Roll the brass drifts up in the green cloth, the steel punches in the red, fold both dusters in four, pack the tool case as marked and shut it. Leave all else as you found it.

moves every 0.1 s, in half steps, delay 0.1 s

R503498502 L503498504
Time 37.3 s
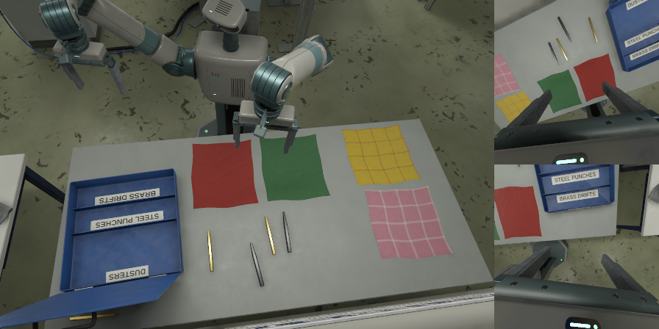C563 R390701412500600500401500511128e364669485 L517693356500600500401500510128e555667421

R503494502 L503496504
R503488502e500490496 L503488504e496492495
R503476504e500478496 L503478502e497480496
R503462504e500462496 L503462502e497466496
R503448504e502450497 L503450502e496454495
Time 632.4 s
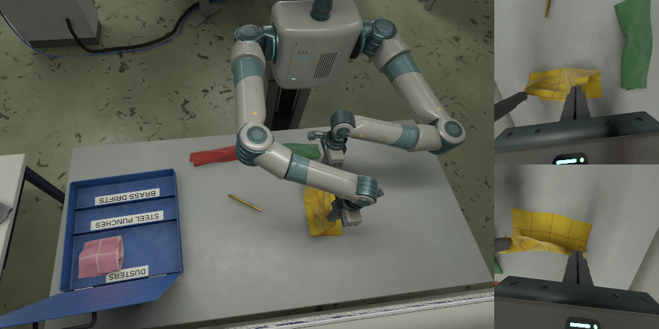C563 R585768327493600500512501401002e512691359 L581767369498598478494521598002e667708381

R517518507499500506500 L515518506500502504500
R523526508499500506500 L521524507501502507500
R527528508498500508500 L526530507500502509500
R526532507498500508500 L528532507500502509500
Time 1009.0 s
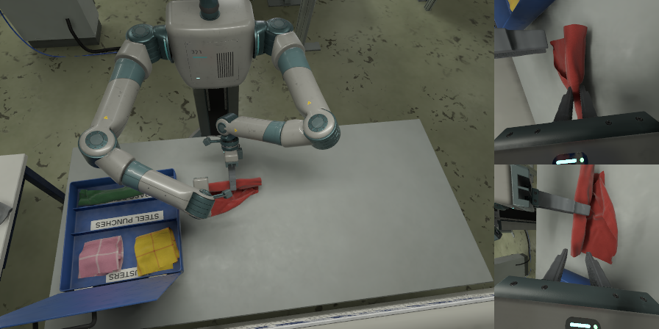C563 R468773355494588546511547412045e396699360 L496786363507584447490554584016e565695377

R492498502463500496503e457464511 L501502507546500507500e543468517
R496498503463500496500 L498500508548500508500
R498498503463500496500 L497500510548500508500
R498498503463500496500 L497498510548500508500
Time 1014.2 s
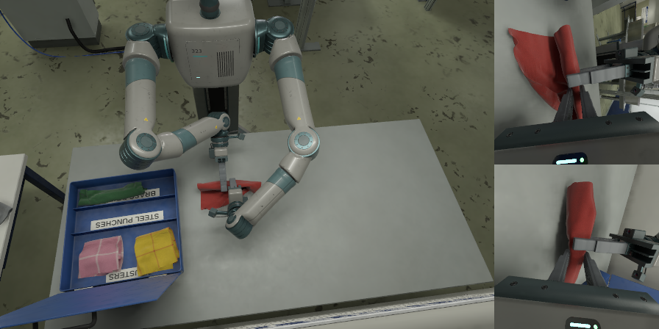C563 R487785361509567426508425434034e428701359 L496784368489557581493418557016e555718376

R501498503500498500490
R501498503500498500490
R501498503500498500490
hold
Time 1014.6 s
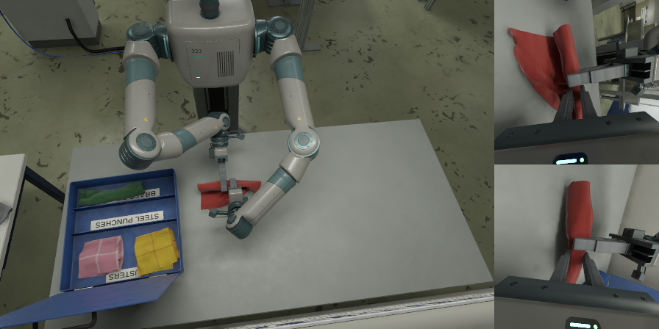C563 R488785361509566426508425434028e428701359 L496784369489557581493418557017e555718376

hold
R498498503499500502490
R498500503499500502490
hold
hold
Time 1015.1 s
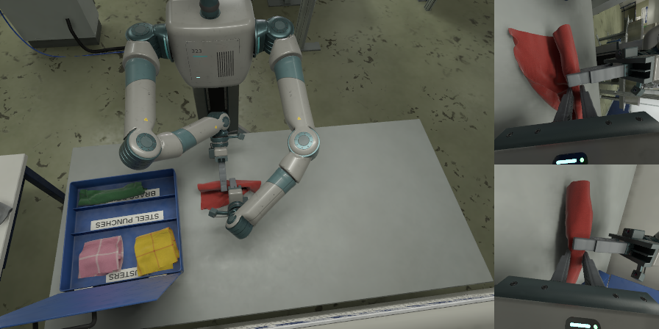C563 R487785361509566425508425434028e428701359 L496785369489557581494418557017e555718376

hold
R501498503502500501500
hold
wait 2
L499496502500500500510
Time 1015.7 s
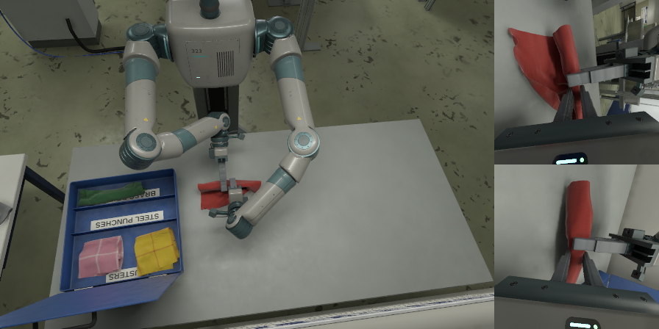C563 R488785361509566426508425434028e428701359 L496784368489557581493418557017e555718376

L499498502
L499498502498500499490
R499496502 L501500503498500499490
L501498503498500499490
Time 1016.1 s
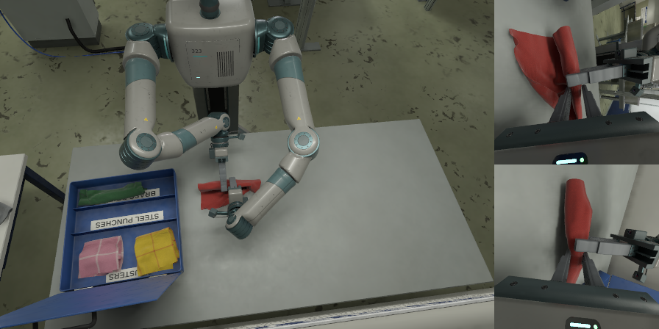C563 R488785361509567426509426434027e428701359 L496784368489557581493418557020e555718376

hold
L500498504500500500505
L500500504
L500500504500500500503
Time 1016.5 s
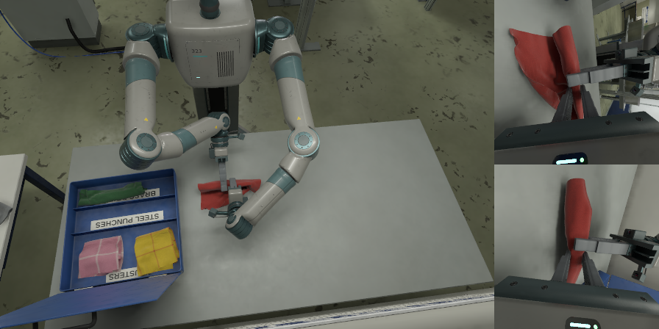C563 R488785361509567426509425434027e428701359 L496784368490557581493418557025e555718376

hold
L499498502500500500504
hold
L499498502500500500504
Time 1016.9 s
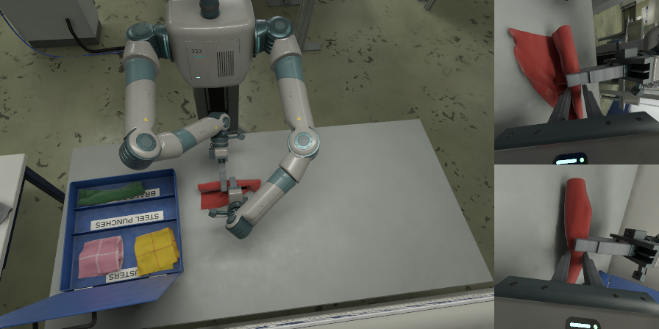C563 R487785361509567426508426434027e428701359 L496784368490557581493418557029e555718376

hold
hold
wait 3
L500498504500500500509
hold
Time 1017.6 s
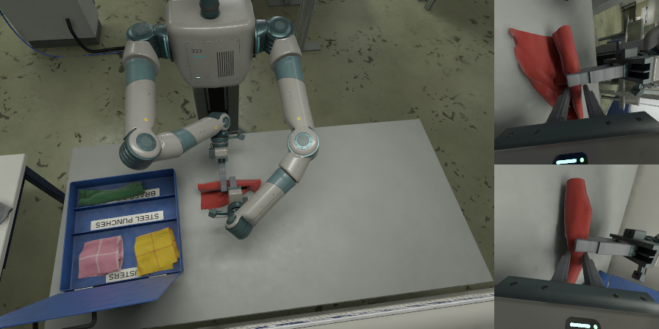C563 R487785361509567426508426434027e428701359 L496784368489557581493418557034e554718376

hold
hold
L500496500498500499500
L502490492
R501496503501500498500 L505482482497500498500
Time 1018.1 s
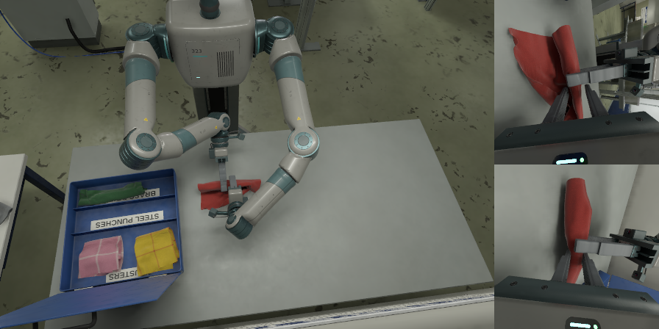C563 R487785361509567426508426434027e428701359 L496784368490557581493418557042e554718376

R500496504503500499500 L508474470
R500496504504500500500 L514466462494500499500
R500496504507500499500 L524462461488500498500
R501496503511500501500 L537462466479502497500
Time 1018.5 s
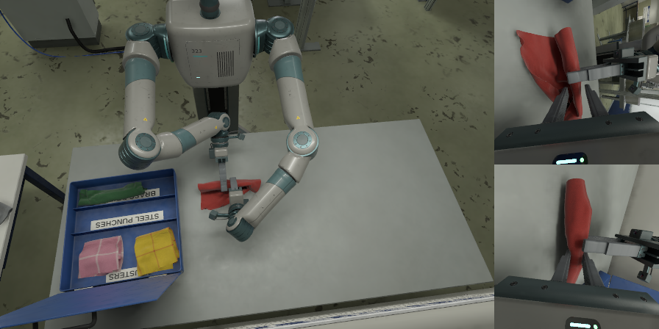C563 R488785361509568427508427432027e427701359 L497781364490559580493419558042e553715375

R500496504515500502500e475476495 L553466479470502497500e563438506
R500496504517500503500 L568470490462500495503e594428516
R499498506520500502500 L578474500456500493500e613424527
R499498506520500502500 L579476505453500494500e621424538
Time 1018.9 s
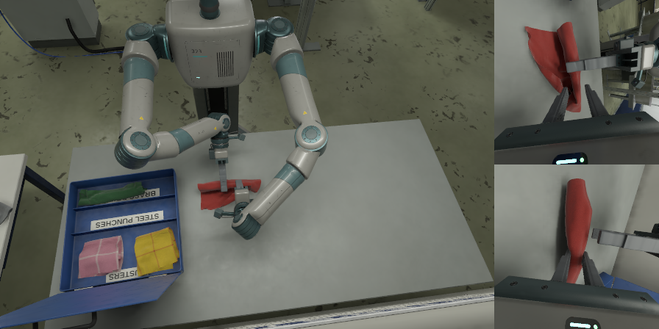C563 R488785361508573433509432427027e424697358 L505776360492571570491429570045e566705377

R500498504524500502500 L570480509453500494500
R499500506527500501500 L555484512455500495500
R499500506535500503500 L535490511457500494500
R496502507541500505500 L518494508459500495500
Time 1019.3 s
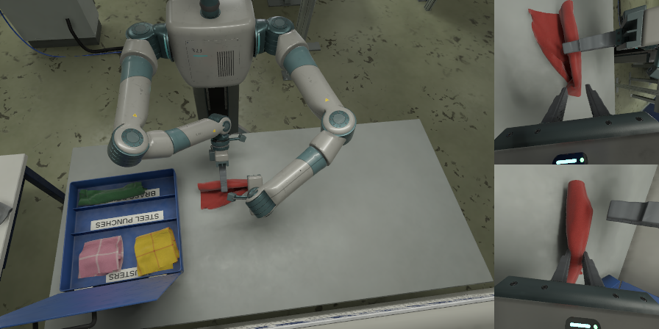C563 R488786362507582443510442419027e419694358 L516774361494586550489449585045e582695383

R498502508545500505500 L509496505462500495503
R498500508548500504500 L504498505463500496500
R500498509548500504500 L503498504463500496500
R500498509548500504500 L501498503463500496500
